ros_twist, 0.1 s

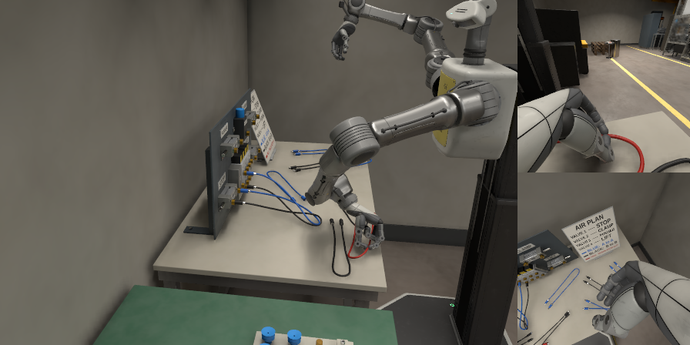R 464 -498 505, -13 74 -66, 60 -47 -64, 24, tips 15 30 134, 25 71 135, 6 70 135, -11 71 131. L 346 302 18, -3 56 -83, 100 6 0, 0, tips 18 -39 123, 20 -55 124, 7 -49 67, -11 -46 60. Base. Camera 471 1555 759, 16 -91 -37, -99 -17 0

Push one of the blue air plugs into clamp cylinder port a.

right_twist: {linear: {x: 0.000, y: 0.000, z: 0.000}, angular: {x: 0.00, y: 0.00, z: 0.00}}
right_gripper: {position: 0.024}
right_thumb: {thumb_x: 0.000, thumb_y: 0.000, thumb_z: 0.000}
right_index: {index_x: 0.000, index_y: 0.000, index_z: 0.000}
right_middle: {middle_x: 0.000, middle_y: 0.000, middle_z: 0.000}
right_ring: {ring_x: 0.000, ring_y: 0.000, ring_z: 0.000}
left_twist: {linear: {x: 0.000, y: 0.001, z: 0.018}, angular: {x: 0.00, y: 0.00, z: 0.00}}
left_gripper: {position: 0.000}
left_thumb: {thumb_x: 0.000, thumb_y: 0.000, thumb_z: 0.000}
left_index: {index_x: 0.000, index_y: 0.000, index_z: 0.000}
left_middle: {middle_x: 0.000, middle_y: 0.000, middle_z: 0.000}
left_ring: {ring_x: 0.000, ring_y: 0.000, ring_z: 0.000}
cmd_vel: {linear: {x: 0.000, y: 0.000}, angular: {z: 0.00}}
